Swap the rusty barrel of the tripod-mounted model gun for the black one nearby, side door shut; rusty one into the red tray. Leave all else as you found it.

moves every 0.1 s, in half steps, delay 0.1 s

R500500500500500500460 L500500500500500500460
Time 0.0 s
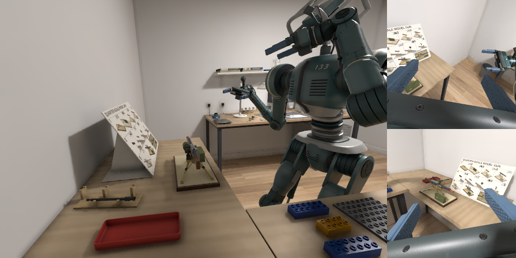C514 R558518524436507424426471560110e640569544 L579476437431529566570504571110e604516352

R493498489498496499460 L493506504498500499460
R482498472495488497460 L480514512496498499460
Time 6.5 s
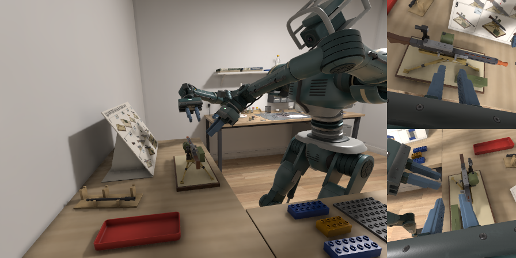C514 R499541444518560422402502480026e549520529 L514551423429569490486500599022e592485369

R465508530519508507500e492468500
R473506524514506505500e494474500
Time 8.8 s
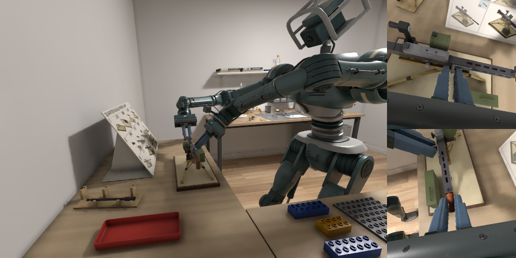C514 R492564452511571431401501486011e550524529 L501564424429570489486501599004e587497378

hold
hold
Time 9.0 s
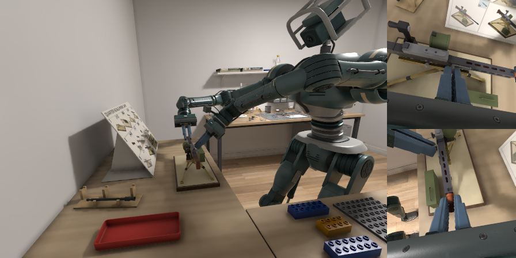C514 R492564452511571431401501486011e550524529 L501564424429570489486501599003e587497378

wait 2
L502500499500492500500
L504500501500482500500
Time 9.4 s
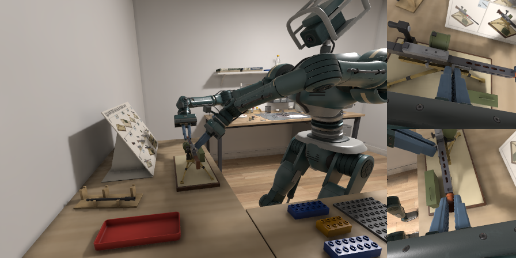C514 R492564452511571431401501486011e550524529 L501564424430570488484501599003e587497378

L507500502500474500500
L509500504500466500500
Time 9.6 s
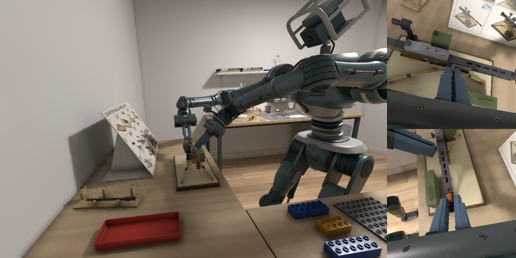C514 R492564452511571431401501486011e550524529 L502564424431570481475501597003e586497381

L508500506500464500500
L508500506500464500500e490502548
